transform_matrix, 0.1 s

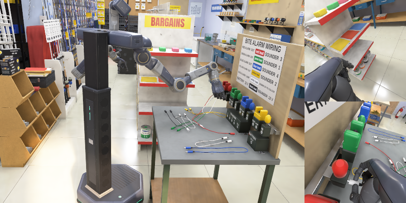R 525 -575 120, 38 -15 -91, -74 -64 -20, 0, tips 16 36 106, 21 57 108, 7 45 63, -10 44 55, -22 42 50. L 374 288 181, 5 -26 -97, -98 -17 0, 72, tips 15 12 123, 15 -106 124, 6 -44 74, -10 -40 66, -21 -39 59. Base. Camera -1054 -1278 661, 72 61 -33, 66 -75 5
right matrix: 0.549 -0.744 0.381 0.525 -0.755 -0.637 -0.154 -0.575 0.357 -0.203 -0.912 0.120; gripper: 0.000; thumb: 0.016 0.036 0.106; index: 0.021 0.057 0.108; middle: 0.007 0.045 0.063; ring: -0.010 0.044 0.055; little: -0.022 0.042 0.050
left matrix: 0.167 -0.985 0.046 0.374 -0.951 -0.174 -0.257 0.288 0.261 0.000 -0.965 0.181; gripper: 0.072; thumb: 0.015 0.012 0.123; index: 0.015 -0.106 0.124; middle: 0.006 -0.044 0.074; ring: -0.010 -0.040 0.066; little: -0.021 -0.039 0.059
base: 0.000 0.000 0.000

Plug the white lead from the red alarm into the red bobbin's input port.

right matrix: 0.546 -0.744 0.385 0.530 -0.755 -0.636 -0.159 -0.580 0.363 -0.204 -0.909 0.121; thumb: 0.020 0.052 0.097; index: 0.022 0.041 0.097; little: -0.021 0.042 0.051
left matrix: 0.168 -0.985 0.045 0.375 -0.951 -0.174 -0.255 0.288 0.259 0.000 -0.966 0.181; index: 0.016 -0.106 0.124; little: -0.022 -0.038 0.060
